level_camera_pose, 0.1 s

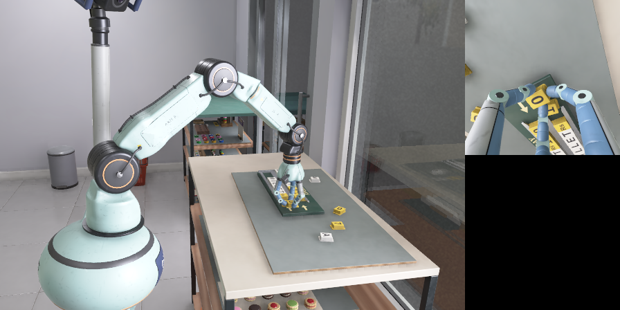R 204 596 1309, 0 100 0, -63 0 77, 25, tips 0 -22 147, 14 8 144, -20 13 147. Base. Camera 658, 0 31 95, 100 -1 0
R551649577500600500437500577025t500500500i500500500m500500500 B500500500

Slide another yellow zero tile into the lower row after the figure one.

R551650577500600500437500577010t500505498m506493497
